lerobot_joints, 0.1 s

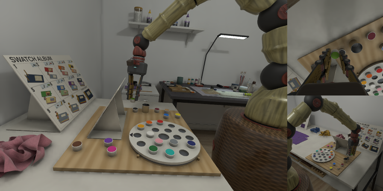R joints -3 19 26 87 12 48 86, 634 78 88, 1 16 -99, -100 1 -1, 26. Torso joints 134. Base. Camera 334 701 299, 35 -89 -28, -92 -38 8
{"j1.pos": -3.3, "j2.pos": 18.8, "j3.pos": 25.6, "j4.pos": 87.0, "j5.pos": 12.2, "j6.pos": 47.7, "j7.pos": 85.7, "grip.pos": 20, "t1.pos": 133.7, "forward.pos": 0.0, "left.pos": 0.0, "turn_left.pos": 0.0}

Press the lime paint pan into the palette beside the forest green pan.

{"j1.pos": -6.7, "j2.pos": 15.7, "j3.pos": 26.7, "j4.pos": 90.5, "j5.pos": 11.6, "j6.pos": 47.4, "j7.pos": 81.5, "grip.pos": 13, "t1.pos": 133.6, "forward.pos": 0.1, "left.pos": 0.0, "turn_left.pos": 0.0}
